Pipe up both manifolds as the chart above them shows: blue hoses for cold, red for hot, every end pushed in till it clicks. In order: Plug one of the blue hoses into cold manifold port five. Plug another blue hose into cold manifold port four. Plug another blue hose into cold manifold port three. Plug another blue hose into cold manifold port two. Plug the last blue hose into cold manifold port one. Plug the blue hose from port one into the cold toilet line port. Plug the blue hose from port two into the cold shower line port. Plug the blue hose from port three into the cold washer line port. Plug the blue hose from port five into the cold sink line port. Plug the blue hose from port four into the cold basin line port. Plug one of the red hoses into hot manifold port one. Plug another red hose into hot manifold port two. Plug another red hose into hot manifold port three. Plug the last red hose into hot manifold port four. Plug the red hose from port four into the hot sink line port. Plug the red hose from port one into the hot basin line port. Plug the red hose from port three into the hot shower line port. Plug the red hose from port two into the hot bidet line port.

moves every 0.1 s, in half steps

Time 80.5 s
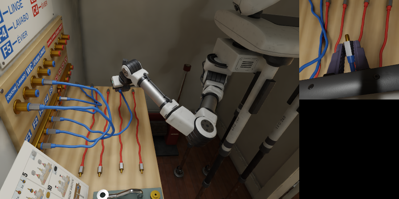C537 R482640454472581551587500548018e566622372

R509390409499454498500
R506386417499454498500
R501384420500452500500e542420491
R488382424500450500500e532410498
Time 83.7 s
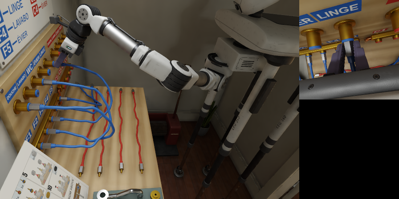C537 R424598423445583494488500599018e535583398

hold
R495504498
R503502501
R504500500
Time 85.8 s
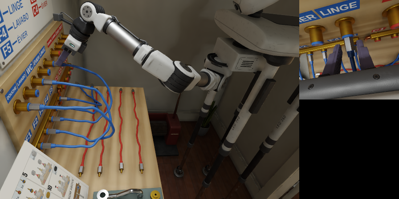C537 R427594424443582494489500599029e538582396

R546486582501518502500e515490490
R544508605499526503500e507502492
R538534615499530503500e496516495
R525560617501532502500e486532498
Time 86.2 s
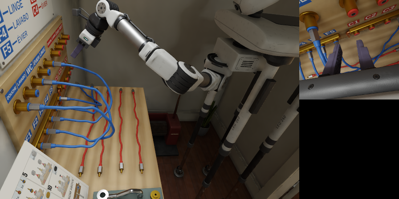C537 R436595444441581503506500600029e540583394

R515580608501530502500
R506592599501528502500
R502598595501528502500e471554509
R499600594502528504500e469554515
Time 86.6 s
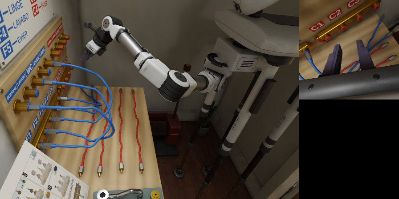C537 R438610462442580514523500597029e534593395

R496598593502528504500e468556520
R489600592502528504500e466560526
R478600588502530504500e463562534
R465600584501530502500e461562543
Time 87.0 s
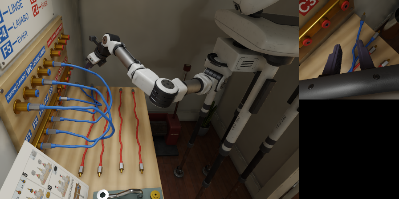C537 R436634484444578528545500589029e527605400

R453598578501530502500e458564551
R445598574502530504500e462566559
R440596565502528504500e464562564
R443592552501522502500e471556563
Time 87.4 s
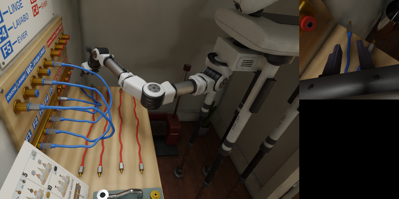C537 R425654500450577540563500578029e519618413

R451578537501514502500e476544556
R466556521501506502500e485528538
R480534510
R490514503
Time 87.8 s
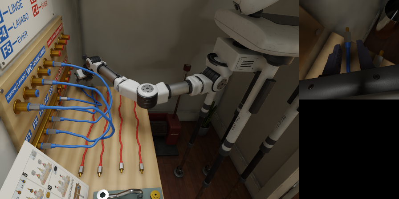C537 R418667505453577544568500573029e515624421

R497504499500500500500
R499498498
hold
R496504502
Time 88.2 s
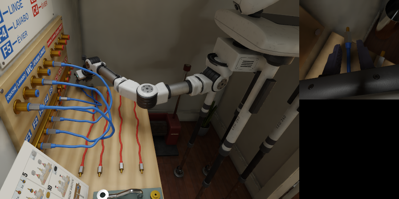C537 R417667505453577544568500573029e515625422

R488516508503496501500
R480530514504494503500
R477538516504494505500
R478538515
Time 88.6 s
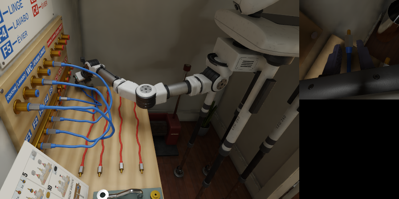C537 R415671507451575544566500575029e514628425

R482532513
R487522511500500500471
R494510505
hold
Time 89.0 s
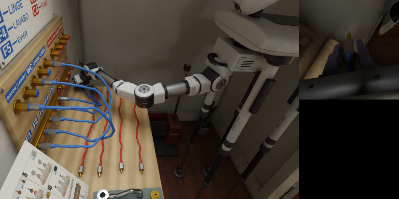C537 R411677510450575544566499576029e513631430

hold
R500500500
hold
hold
hold
